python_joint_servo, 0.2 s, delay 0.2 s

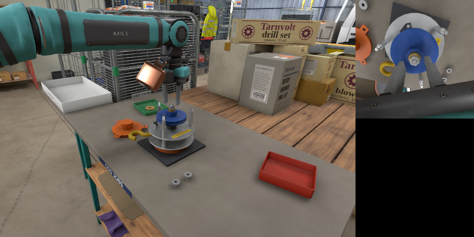R joints -1 5 86 0 88 152, 713 5 191, 0 0 -100, 48 -87 0, 36. Base. Camera 260 -521 454, 61 66 -43, 74 -67 2
arm.servo_j([-0.009, 0.091, 1.508, -0.004, 1.539, 2.645])
arm.gripper.move(0.036)
base.move(0.000, 0.000, 0.000)

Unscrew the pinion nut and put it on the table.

arm.servo_j([-0.009, 0.090, 1.531, -0.004, 1.518, 2.641])
